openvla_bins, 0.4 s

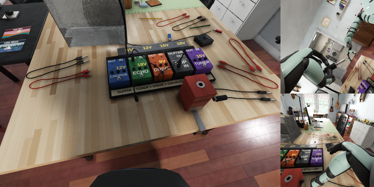R 363 -107 311, -63 27 73, 25 -81 52, 81, tips 13 -10 103, 18 89 104, 3 90 105. L -45 -217 55, 48 20 85, -86 28 42, 4, tips 15 -27 91, 17 -48 91, 5 -38 52. Base. Head -1 44. Camera 473, 0 -54 -84

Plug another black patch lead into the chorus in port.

128 128 128 128 128 128 255 128 128 128 128 128 128 128 128 128 110 157 170 129 144 151 0 128 125 126 128 130 126 128 128 128 128 128 128 128 128
